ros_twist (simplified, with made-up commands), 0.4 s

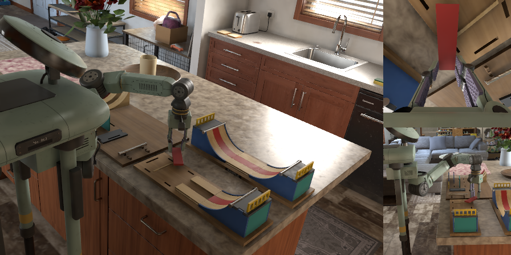R 613 -115 59, 0 1 -100, -72 70 0, 36. Base. Camera -447 -928 837, 73 51 -46, 62 -78 10

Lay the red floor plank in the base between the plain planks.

twist: {linear: {x: -0.112, y: -0.124, z: 0.002}, angular: {x: 0.00, y: 0.00, z: 0.69}}
gripper: {position: 0.027}
cmd_vel: {linear: {x: 0.000, y: 0.000}, angular: {z: 0.000}}
